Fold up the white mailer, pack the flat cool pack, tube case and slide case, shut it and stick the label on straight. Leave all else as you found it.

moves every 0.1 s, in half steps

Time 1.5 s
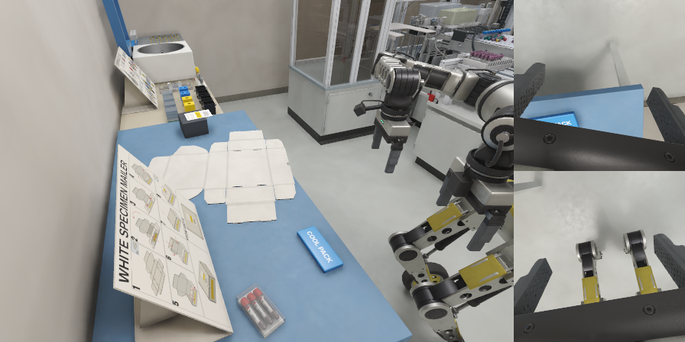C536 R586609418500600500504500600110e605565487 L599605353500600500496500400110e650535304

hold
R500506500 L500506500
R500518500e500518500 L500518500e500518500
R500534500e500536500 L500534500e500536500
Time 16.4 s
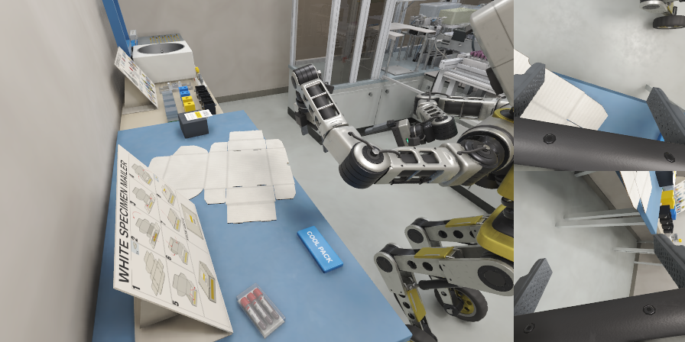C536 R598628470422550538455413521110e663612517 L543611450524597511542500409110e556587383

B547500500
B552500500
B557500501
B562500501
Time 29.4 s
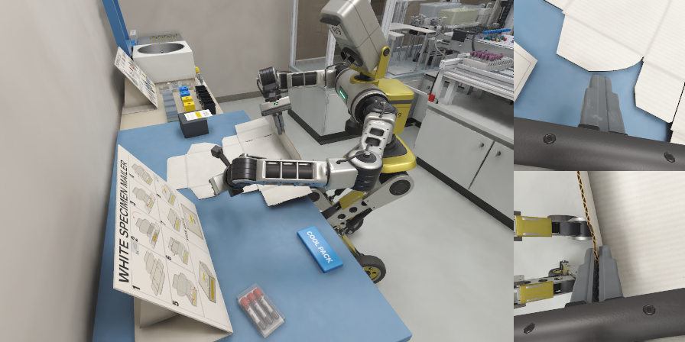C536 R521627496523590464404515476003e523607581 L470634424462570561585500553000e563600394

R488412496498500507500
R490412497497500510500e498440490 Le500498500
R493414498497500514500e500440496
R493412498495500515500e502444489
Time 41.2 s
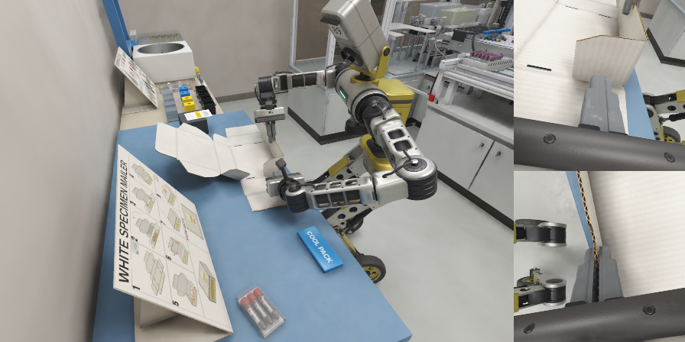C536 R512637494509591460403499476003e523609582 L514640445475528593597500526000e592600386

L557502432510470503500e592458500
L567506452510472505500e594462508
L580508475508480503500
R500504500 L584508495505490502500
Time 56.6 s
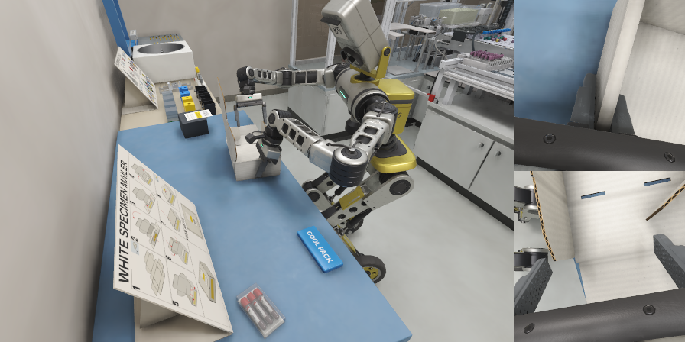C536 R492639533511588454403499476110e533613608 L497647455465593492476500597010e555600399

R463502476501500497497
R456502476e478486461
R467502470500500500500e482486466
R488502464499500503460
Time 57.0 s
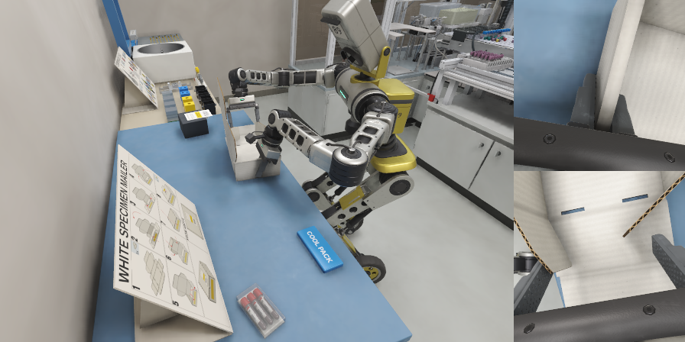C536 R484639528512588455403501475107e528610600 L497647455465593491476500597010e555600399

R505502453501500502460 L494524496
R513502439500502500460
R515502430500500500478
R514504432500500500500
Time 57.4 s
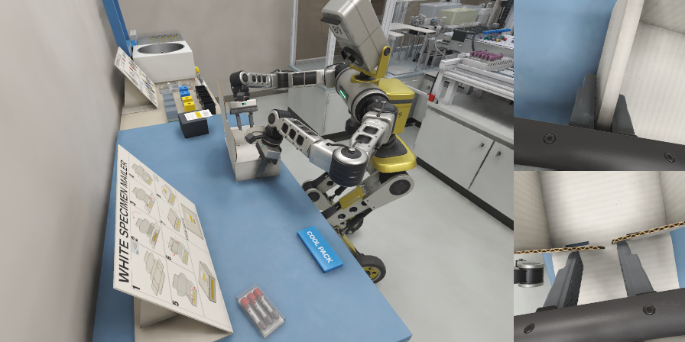C536 R487639516511589455403500475045e526611593 L497647455465593491475500597010e555600399

R513502435500500500533
R512502437
R509502445499500498536
R502502456
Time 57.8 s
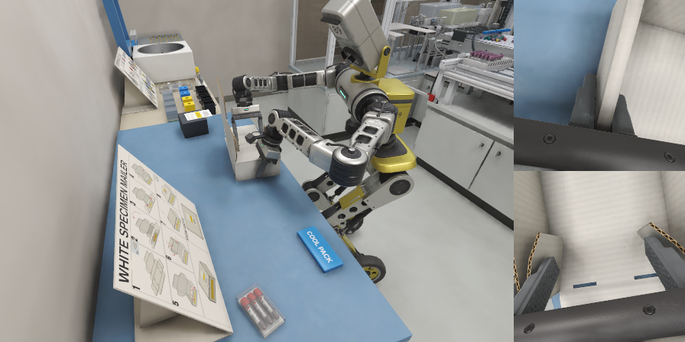C536 R490639502511589455403500475107e523610583 L497647455465593491476500597010e555600399

R504502473
R513502489
R516504496
hold
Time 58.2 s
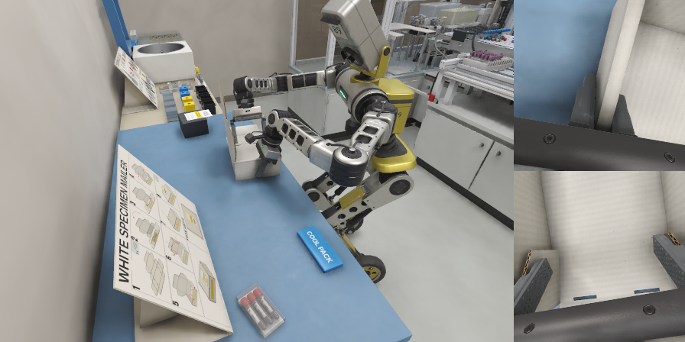C536 R491638499511589455403500475109e523610582 L497647455465593492478500597010e555600398

hold
R503504497
hold
R490504513500502500490 L496524495499494503490
R466504544500502500490e503496525
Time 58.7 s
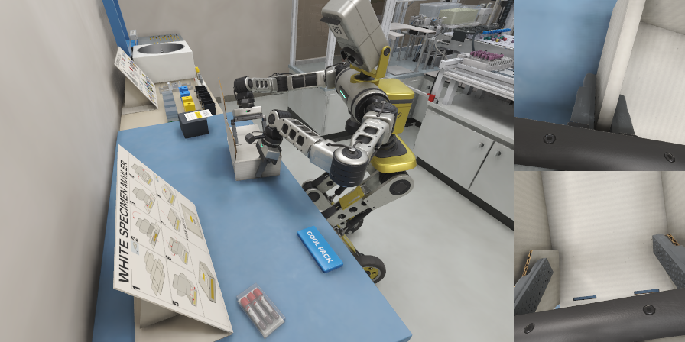C536 R491638500511589455403500475098e523611582 L497647455465593493478499597010e555600398

R452502575499502498490e505490539
R462500588499500498460
R478500592500500500460
R490496594500500500460
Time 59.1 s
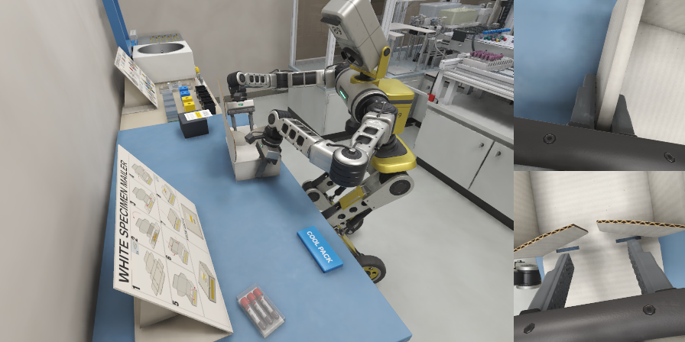C536 R483638519511588454403500476059e526610593 L497647455465593492477499597009e555600398

R498494576502508499460
R506492543502522499487
R512492519502532499495
R512494515502536499500
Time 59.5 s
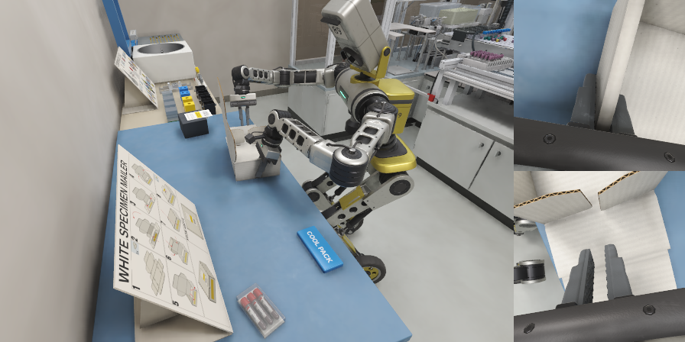C536 R485636530504589454400500490014e530610604 L497647455465593492477499597009e555600398

R512494515502536499497
R512494515501536497500e517490532
R512492515501536497500
R512492515502536499500
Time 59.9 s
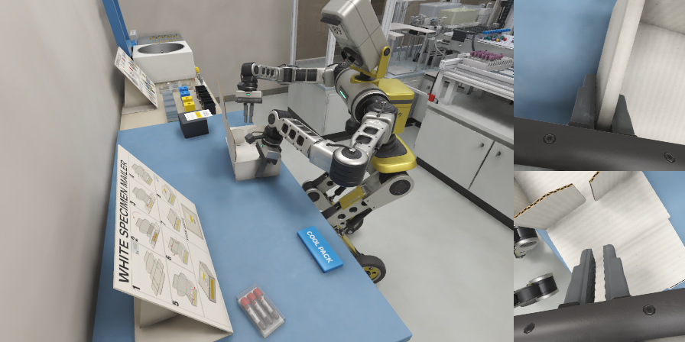C536 R488634534492589455402500518011e534609612 L497647455465593492477499597009e555600398

R512494515502536499496
R512494515502536499500
R511494517502536499495
R511494517502536499500
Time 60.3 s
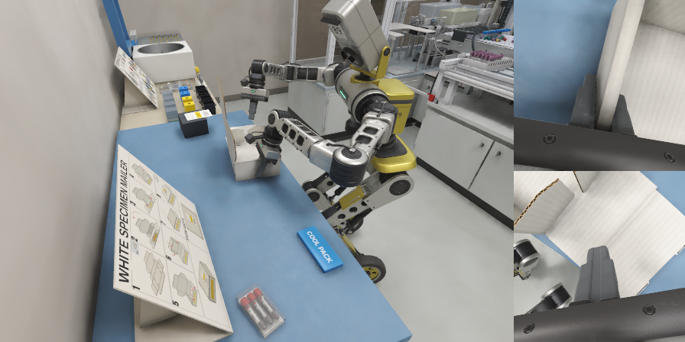C536 R491632537480590461411500545000e538608617 L497647455465593492477499597009e555600398

R512496515498534494500
R513500510494530490500
R512502508490528485500
R511504506486528482500
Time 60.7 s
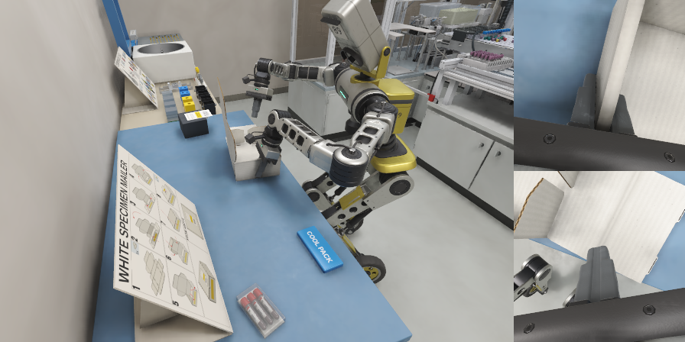C536 R494632540476589462425508565000e540608620 L497647455465593492477499597009e555600398

R510506505486528482500
R512506504486526480500
R510506505486526480500
R510506505486528482500
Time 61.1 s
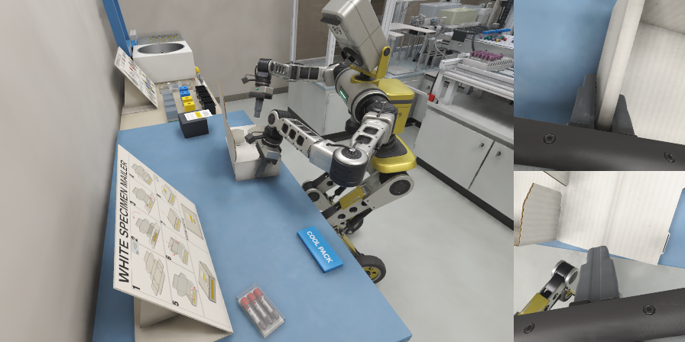C536 R497632542481588457443526578000e543610623 L497647455465593492477499597009e555600398

R510506505485528482500
R510504505485526482500
R510504503486526482500
R510504503486528480500
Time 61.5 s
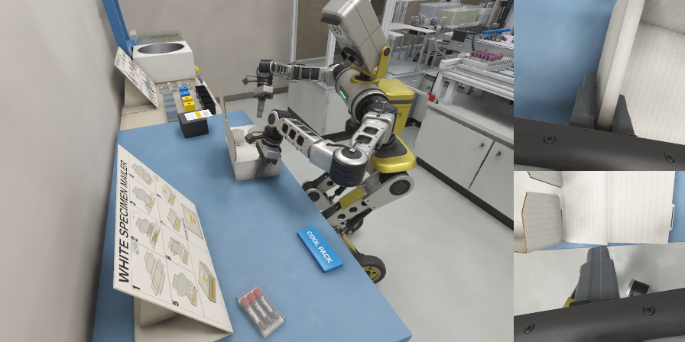C536 R500633543483585451465541584000e547611626 L497647455465593492477499597009e555600398

R510506505486528480500
R509506505486526482500
R510506505485526482500
R509506505485528482500
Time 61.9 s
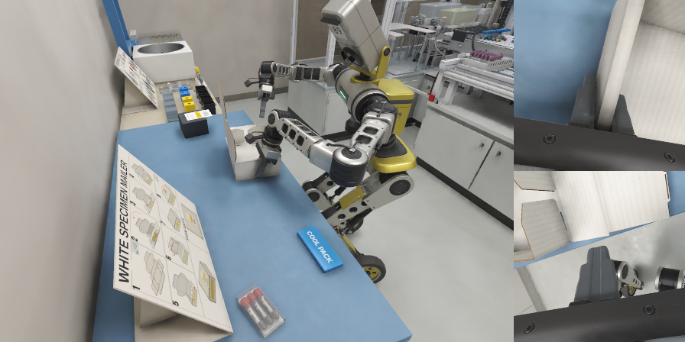C536 R503634544484582445490554583000e551613629 L497647455465593492477499597009e555600398

R508506503486528482500e521496515 L497518497
R510506503486526482500 L497510497
R510508503483526485500 L496504495503498503500
R507514502481526490500 L496504495511498506500
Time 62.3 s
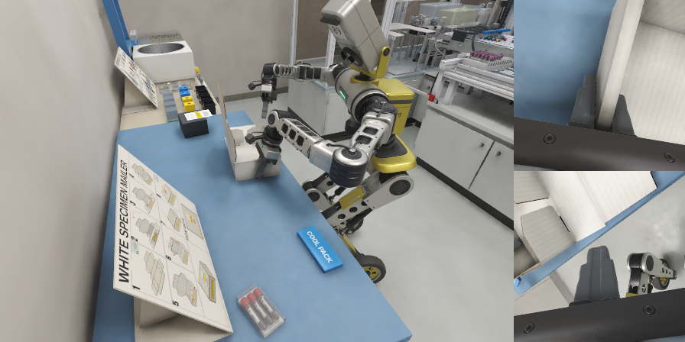C536 R505635545482577439515563576000e557613633 L497647454465593493476498597009e556600398

R506520498480526497500 L497504497519500510500
R504526494478524504500 L497504499523500510500
R501530491478524509500 L497504499518500508500
R501534491476526509500
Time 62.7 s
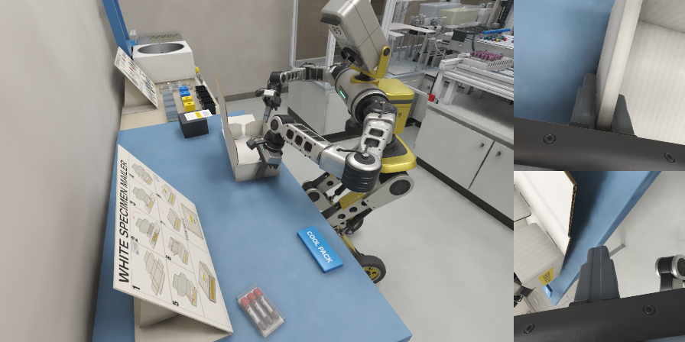C536 R506641544468566432527575560000e567615638 L497647453461592506475484595009e563601394

R490526485481520507500
R469512471
R454504460
R450502460500500500500
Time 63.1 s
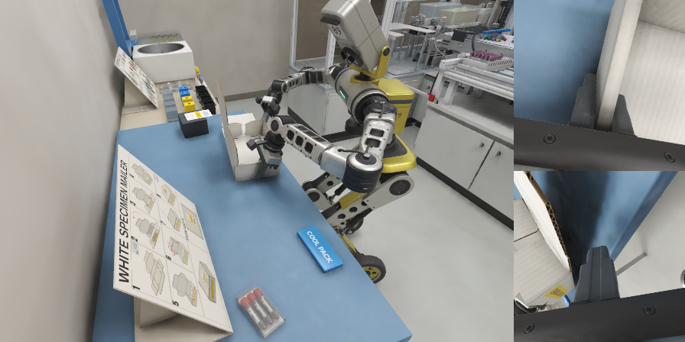C536 R500644538460559430529581551000e563620635 L497647453461592506475483595009e563601394

R460502475 L496504501494500502500
R477502502 L497504503483502500500
R492490512499494503500 L498506505478502498500
R498468501497484503500 L497512503478502498500
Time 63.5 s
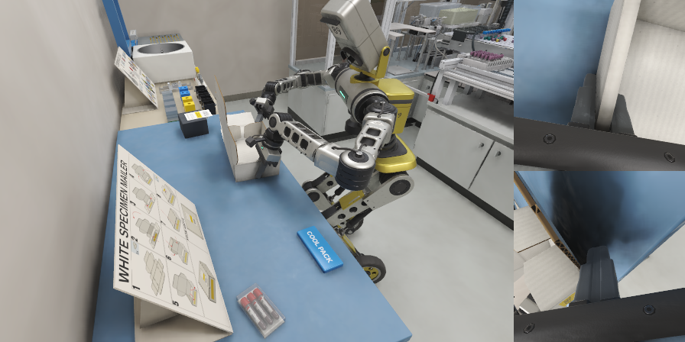C536 R494644536461559429528581552000e559622632 L496647454464593497474493596009e558601397

R500456489496476501500 L498514501483504500500
R497458488498472501500
R496466489496470501500
R497472488496470501500
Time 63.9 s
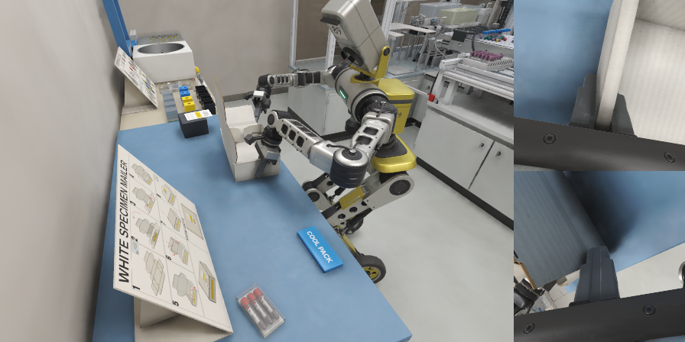C536 R494635534476557421516582554000e554621629 L496647454464593493475498597009e556601398

R495474487496472501500
R493480483496472500500
R493484481496470500500e465500471
R493484481496470501500 L500514500
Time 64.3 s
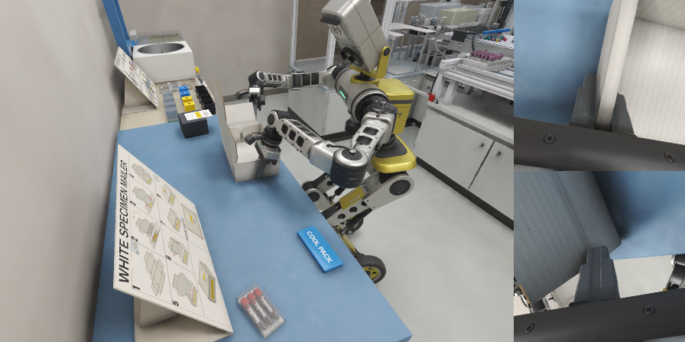C536 R494631530495554416503584554000e547621623 L496647454465593493474498596009e556601398

R494488485496478501500
hold
R499500498
hold
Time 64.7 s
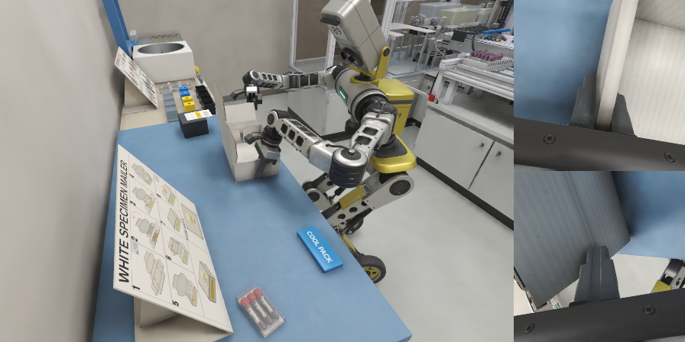C536 R493629529503553415497585553000e544621620 L496647454465593492474499597009e555601399

hold
R494496490493488498517
R491492478484476498535
R489492472481474497500
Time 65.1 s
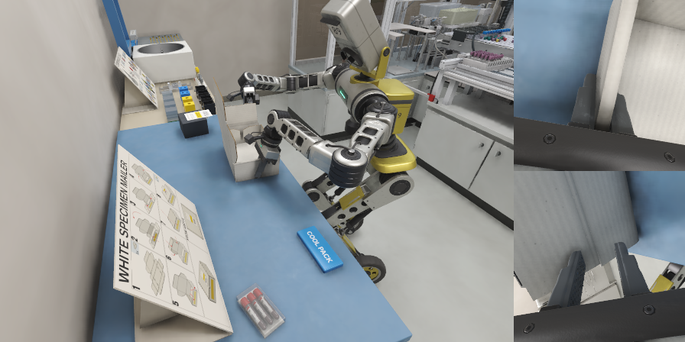C536 R492628526514546412493589546035e541623616 L496647454465593492474499597009e555601399

R490494474481476497536
R494494468484484498500
R499498460492496497520
R501508454509500501500
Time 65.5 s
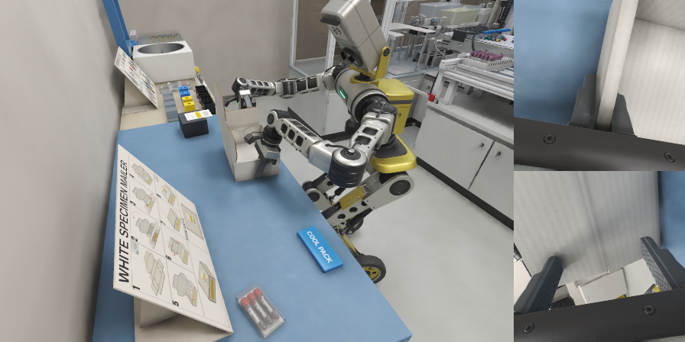C536 R491627518523539411491592538085e536626607 L496647454465593491475499597009e555601399

R504516455524500506500
R505518464532502509500
R504520471536502510504
R501518476535500508500
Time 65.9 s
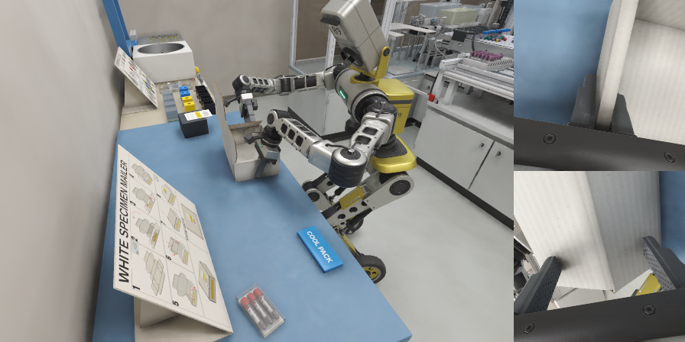C536 R492631511519560423485580558088e531620602 L496647454465593491475499597009e555601399

R500518478535500508500
R500526485538500509500e479458474
R500532489538500509488e483464474
R500534496535500508500e485470474
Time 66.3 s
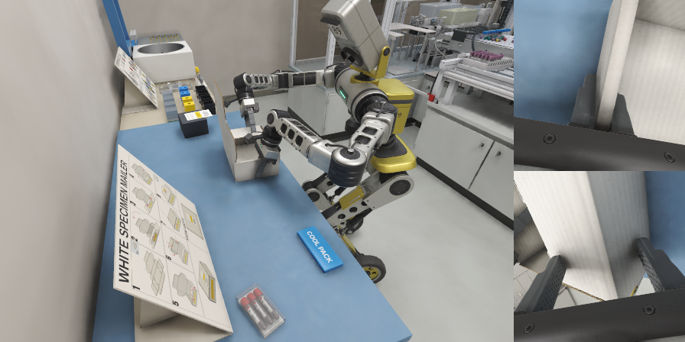C536 R492636508515580442480560578077e527612596 L496647454465593491475500597009e555601399

R499534498533500508484
R497536503536500510500
R496534501535500508490
R492532507535500508485
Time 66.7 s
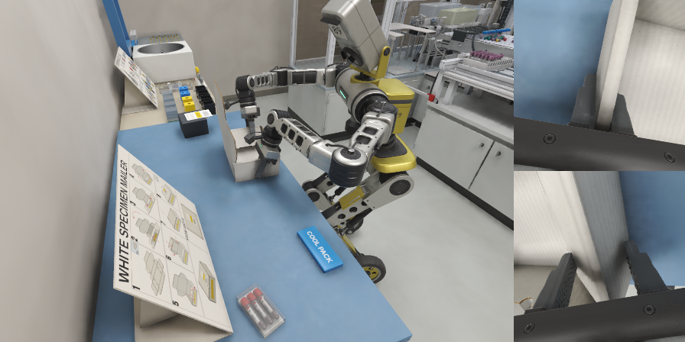C536 R491642510509594466477535591048e524605590 L496647454465593491475500597009e555600399

R492530507533500508490
R491526510533500508484
R492522514534500506483
R498514507527500492500
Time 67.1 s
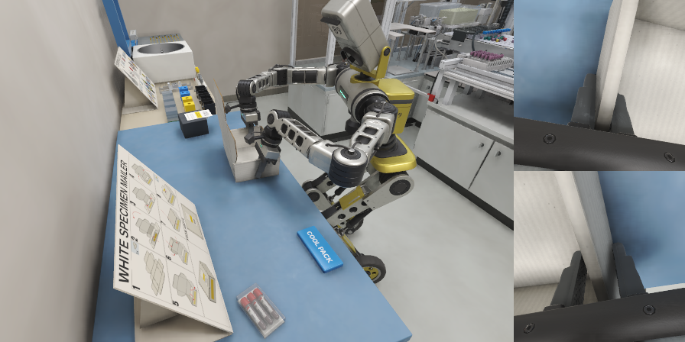C536 R490645512504600491475510596029e522600581 L496647454465593491475500597009e555601399

R502512510519500477490
R503510514516500470490
R505510513519500467490
R506510515521500466500
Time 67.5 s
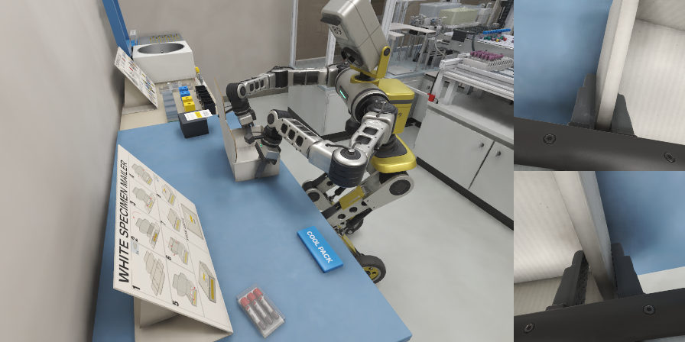C536 R491645513525597502475505597026e521599570 L496647454465593491476500597009e555601399

R507508517520500469490
R504510516516500481500
R503512512510500492490
R503510512507500497490
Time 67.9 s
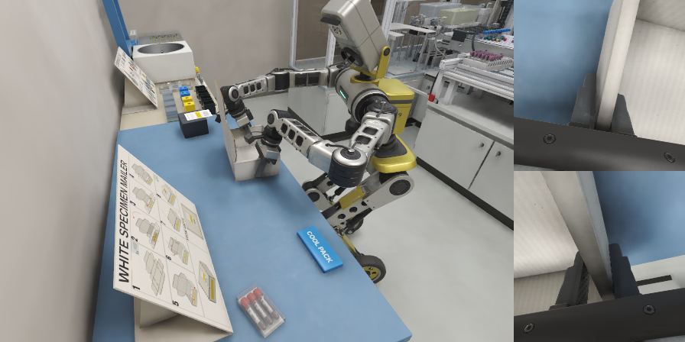C536 R492644514535593506475503597022e522599562 L496647455465593492477500597009e555601399

R502510510507500497490e501492497 Le502506499
R502508510507500497490
R501510508508500499490 L499514496499496503506
R501520508506500500490 L499518496
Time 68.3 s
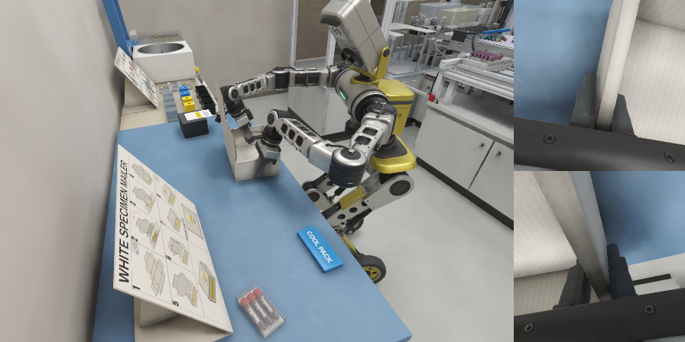C536 R492644514535593507476502597017e522597562 L496647455465593492477499597009e555601399

R502530506 L499520496
R501540504 L499526496
R501550504 L499530496497498503500
R501548504 L499532496
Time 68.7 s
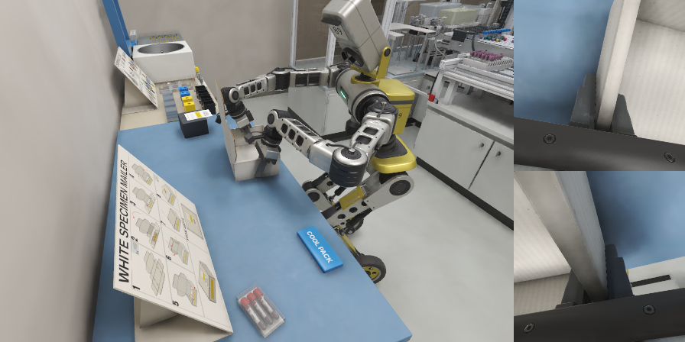C536 R491646515535593509476500597013e522598562 L496647455465593492476500597009e555601399

L499532496499498503490
R503532501502500495494
R503532501502500495494
R503530501502498495494
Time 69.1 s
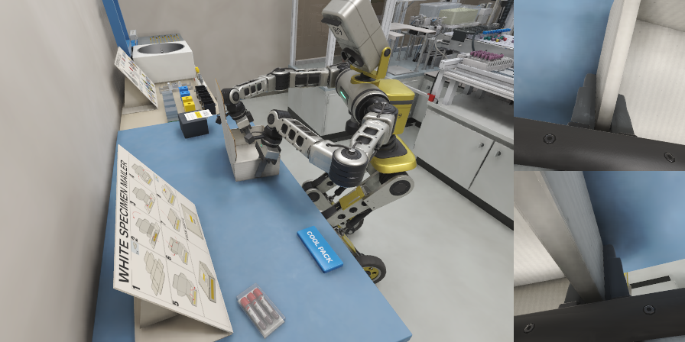C536 R491647515534594509476500597009e522598562 L496647455465593492476499597009e555601399

R504530499502498495495
R504530499502500493495
R504530499500500494531 L499532496497498503531
hold
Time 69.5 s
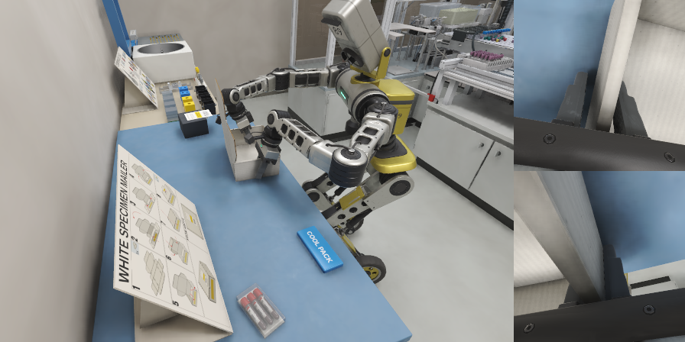C536 R491648515533594509476500597027e522599562 L497647455466594492476500597039e555601399

hold
hold
hold
R506522500
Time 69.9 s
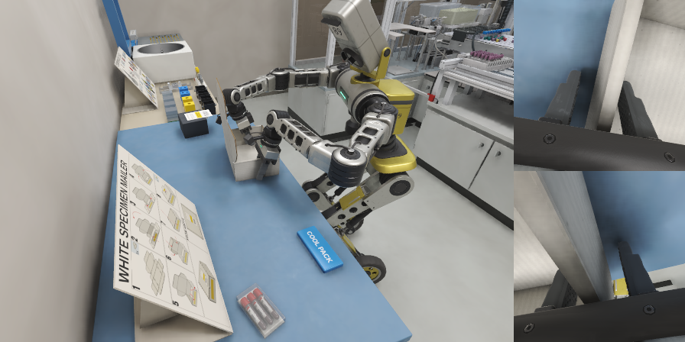C536 R491648515531595508476500597040e522599564 L497648455467594492476500597040e554601399

R506516500 L496520495e507502495
R506482500 L496486495e505488496
R506448500e501464480 L496452495e500478496
R506450500502498493500e503468486 L497452499
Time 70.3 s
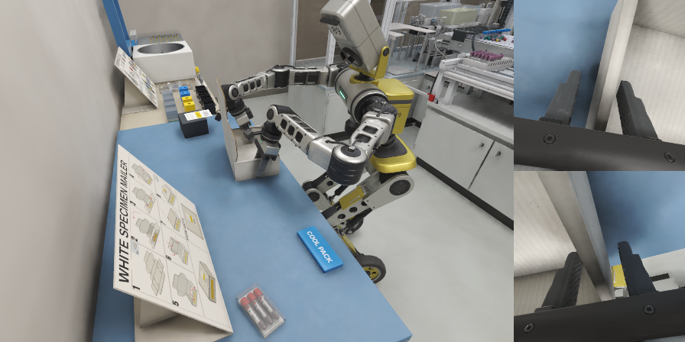C536 R491641515535593509476500597040e522595562 L496641454465593491475500597040e555598399

Re502486493
hold
R500502500 L498500501
R502496499 L500494500
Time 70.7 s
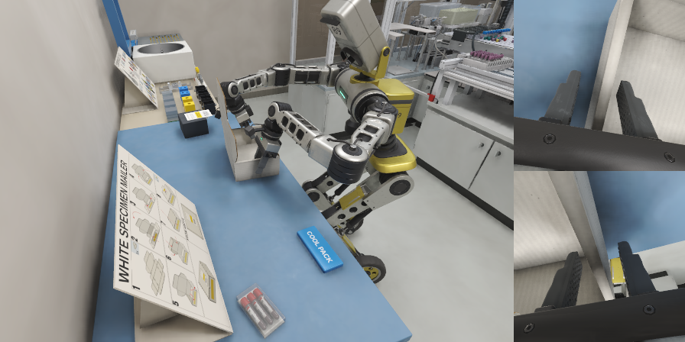C536 R492640515536593509475500597040e522593561 L496640454464593490475500597040e555597399

R507472502e502474506 L505472502
R511444502e505450507 L510446503
R512432504e507446506 L514432503
R506436509499500503509e508452510 L515436500500502500504
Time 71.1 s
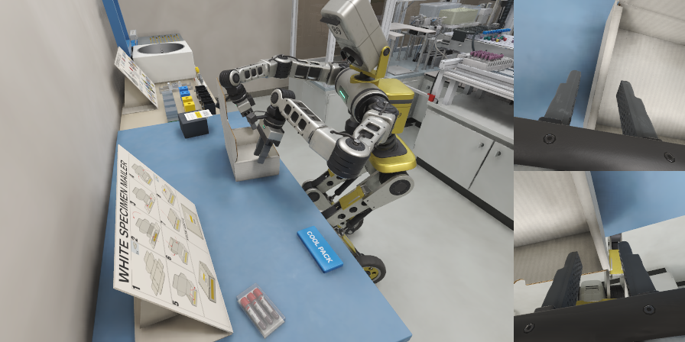C536 R494628515536593509475500597040e523584562 L499628455463593491476500597042e555594399

R478464532497502514500e506464536 L516462487499516498500
R447490557496504527517 L518488474499530496504
R433502569494506534500 L520500469499536496500
R431502570495506536509 L522502468499538498504
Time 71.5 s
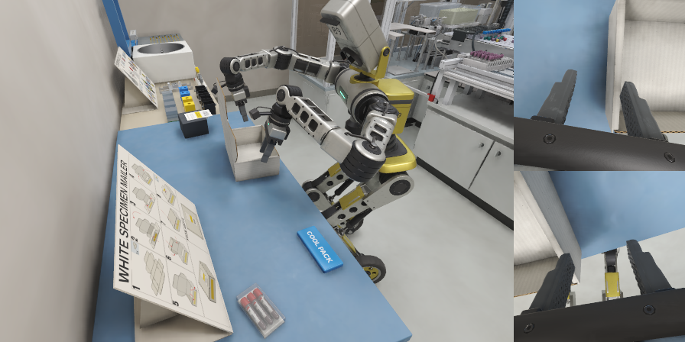C536 R482625528515599505479498598066e524578574 L503625449464593498498501600052e562593395

R431500570495504536500 L522500468497538499500
R431500570494504534509 L520500469497538497505
R431500570494506534500e516494563 L520502469499536496500
R430498568495506536509 L521502466499536498504
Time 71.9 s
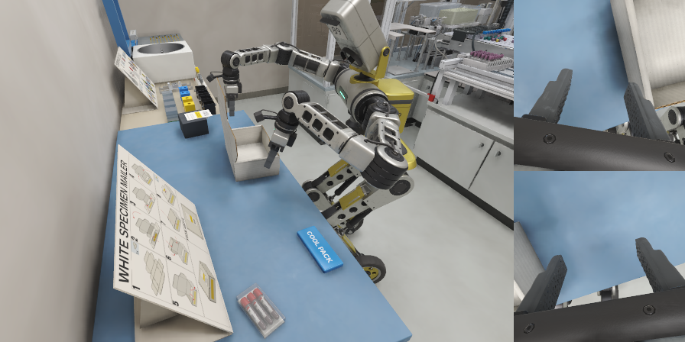C536 R467624544488599501483497599084e527577589 L508625442466594507527502596061e573595390

R429496566495504536500 L523500465499538498500
R429498564495504536508 L522500468497538497504
R423498556495504536500 L522500468497536497500
R418496547494504534509 L524500467499536498504
